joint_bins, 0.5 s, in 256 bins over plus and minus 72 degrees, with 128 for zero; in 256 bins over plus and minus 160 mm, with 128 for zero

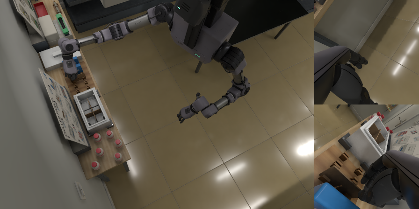R joints 34 41 61 69 -82 -90, 566 -537 953, 26 -12 -96, 40 92 0, 13, tips 15 33 125, 22 61 126, 5 61 125, -11 40 66, -27 38 59. L joints -24 24 128 -150 85 150, 241 204 872, -22 25 -94, -67 66 33, 96, tips 15 12 123, 26 -105 124, 5 -106 125, -16 -106 122, -40 -102 103. Torso joints 527. Base. Camera 855 296 2369, -33 -18 -93, -63 77 7

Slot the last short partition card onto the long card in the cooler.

129 126 123 127 130 124 34 128 128 128 128 128 128 128 128 128 128 128 128 128 128 128 128 128 128 128 128 128 255 128 128 128 128 128 128 128 128 128 128 128 128 128 128 128 128 128 128 128
